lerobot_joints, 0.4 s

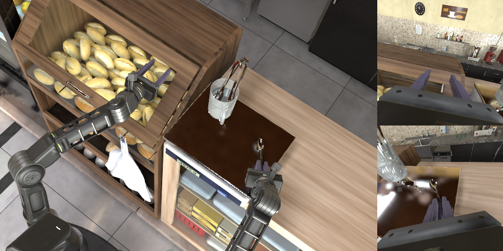R joints 54 26 79 63 147 -67 -20, 650 -294 494, 67 32 -67, 43 -90 0, 14. L joints -23 9 -6 89 100 -27 61, 715 204 548, 97 10 -24, 9 -99 -6, 58. Torso joints 578. Camera -39 -377 1924, 41 23 -88, 60 -80 7
{"right_j1.pos": 54.5, "right_j2.pos": 26.0, "right_j3.pos": 78.6, "right_j4.pos": 63.3, "right_j5.pos": 147.5, "right_j6.pos": -66.9, "right_j7.pos": -19.5, "right_grip.pos": 13, "left_j1.pos": -23.3, "left_j2.pos": 9.0, "left_j3.pos": -6.5, "left_j4.pos": 88.6, "left_j5.pos": 100.3, "left_j6.pos": -26.8, "left_j7.pos": 61.4, "left_grip.pos": 53, "t1.pos": 578.0}

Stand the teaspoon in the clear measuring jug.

{"right_j1.pos": 55.2, "right_j2.pos": 25.8, "right_j3.pos": 78.9, "right_j4.pos": 64.0, "right_j5.pos": 147.6, "right_j6.pos": -66.4, "right_j7.pos": -19.6, "right_grip.pos": 7, "left_j1.pos": -23.3, "left_j2.pos": 9.0, "left_j3.pos": -6.5, "left_j4.pos": 88.5, "left_j5.pos": 100.3, "left_j6.pos": -26.8, "left_j7.pos": 61.4, "left_grip.pos": 53, "t1.pos": 577.8}
